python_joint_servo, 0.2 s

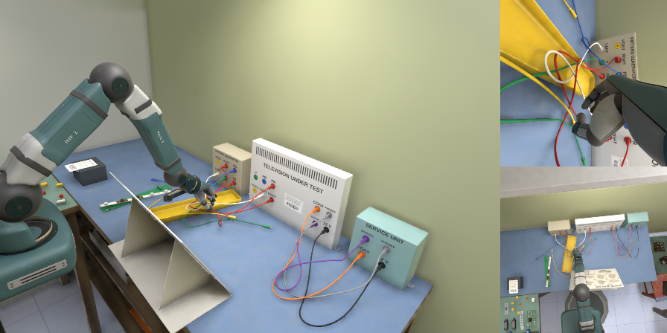R joints -4 43 115 -26 -47, 636 23 54, 35 -42 -84, 77 64 0, 3, tips 18 34 107, 18 60 108, 6 44 74. Torso joints 623. Base. Camera 16 -795 720, 63 65 -43, 73 -68 5
arm.servo_j([-0.065, 0.742, 2.011, -0.450, -0.828])
arm.gripper.move(0.003)
arm.move_thumb(0.018, 0.034, 0.107)
arm.move_index(0.018, 0.060, 0.108)
arm.move_middle(0.006, 0.044, 0.074)
torso.move(0.623)
base.move(0.000, 0.000, 0.000)

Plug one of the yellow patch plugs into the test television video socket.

arm.servo_j([-0.069, 0.744, 2.017, -0.456, -0.823])
arm.move_thumb(0.018, 0.033, 0.107)
arm.move_index(0.019, 0.060, 0.108)
